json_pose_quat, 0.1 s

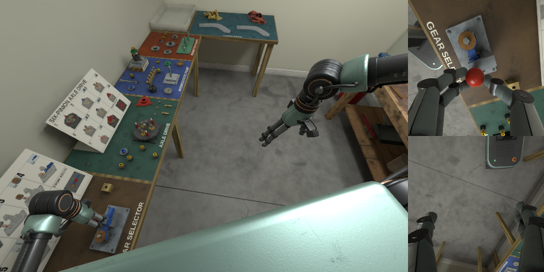R 367 -365 397, 0 0 -100, 0 100 0, 126, tips 0 -75 146, 12 74 147, -12 74 147. L 328 363 156, 0 0 -100, 72 70 0, 22, tips 0 19 145, 12 -22 147, -12 -17 146. Base. Camera 121 -18 884, 54 -14 -83, -25 -97 0
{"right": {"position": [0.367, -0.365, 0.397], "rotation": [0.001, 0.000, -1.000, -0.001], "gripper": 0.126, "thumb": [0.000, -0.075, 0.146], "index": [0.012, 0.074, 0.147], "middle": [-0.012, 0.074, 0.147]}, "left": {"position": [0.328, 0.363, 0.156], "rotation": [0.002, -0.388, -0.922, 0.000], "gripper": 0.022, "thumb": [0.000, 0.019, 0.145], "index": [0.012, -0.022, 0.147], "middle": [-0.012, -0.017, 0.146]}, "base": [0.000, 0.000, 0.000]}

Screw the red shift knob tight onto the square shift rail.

{"left": {"position": [0.326, 0.365, 0.155], "rotation": [0.002, -0.398, -0.917, 0.000], "gripper": 0.006, "thumb": [0.000, 0.013, 0.143], "index": [0.012, -0.014, 0.145], "middle": [-0.012, -0.015, 0.146]}}
